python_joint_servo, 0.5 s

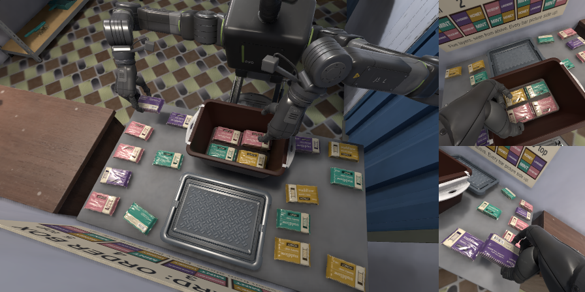R joints 128 93 -85 125 92 -79 37, 430 -366 98, -6 15 -99, 100 0 -6, 34, tips 15 13 124, 15 80 125, 6 44 66, -10 40 58, -21 40 54. L joints 134 39 -84 107 105 -85 87, 475 61 184, -32 -38 -87, -92 -8 38, 38, tips 15 -10 124, 15 -84 126, 7 -43 74, -10 -41 64, -22 -40 58. Torso joints 103. Base. Camera 782 39 666, -40 -15 -90, -27 96 -4
right.servo_j([2.234, 1.631, -1.483, 2.187, 1.601, -1.383, 0.637])
right.gripper.move(0.034)
right.move_thumb(0.015, 0.013, 0.124)
right.move_index(0.015, 0.080, 0.125)
right.move_middle(0.006, 0.044, 0.066)
right.move_ring(-0.010, 0.040, 0.058)
right.move_little(-0.021, 0.040, 0.054)
left.servo_j([2.343, 0.678, -1.469, 1.861, 1.838, -1.485, 1.510])
left.gripper.move(0.038)
left.move_thumb(0.015, -0.010, 0.124)
left.move_index(0.015, -0.084, 0.126)
left.move_middle(0.007, -0.043, 0.074)
left.move_ring(-0.010, -0.041, 0.064)
left.move_little(-0.022, -0.040, 0.058)
torso.move(0.103)
base.move(0.000, 0.000, 0.000)

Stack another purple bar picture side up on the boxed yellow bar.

right.servo_j([2.358, 1.365, -1.507, 2.047, 1.863, -1.382, 1.096])
right.gripper.move(0.019)
right.move_thumb(0.017, 0.041, 0.119)
right.move_index(0.018, 0.053, 0.119)
right.move_middle(0.006, 0.045, 0.063)
right.move_ring(-0.011, 0.042, 0.056)
right.move_little(-0.022, 0.041, 0.051)
left.servo_j([2.217, 0.868, -1.389, 1.860, 1.934, -1.188, 1.742])
left.move_thumb(0.016, -0.010, 0.124)
left.move_middle(0.007, -0.043, 0.073)
left.move_ring(-0.010, -0.040, 0.066)
left.move_little(-0.021, -0.039, 0.059)
